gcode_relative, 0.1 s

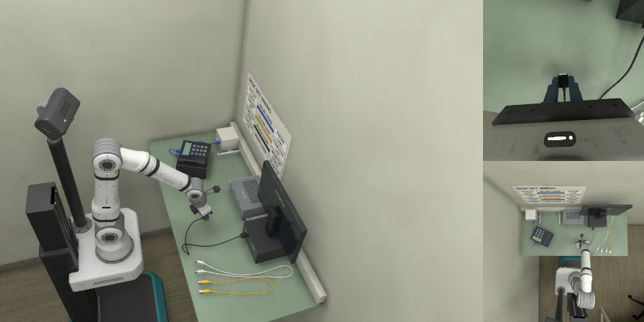R 459 -6 63, 24 7 -97, 32 -95 0, 19. Base. Camera 187 -1031 1458, 27 66 -70, 96 -28 10

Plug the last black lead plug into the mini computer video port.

G91 G1 X19.8 Y3.6 Z1.7 A0.0 B0.1 C-2.8 S11.6
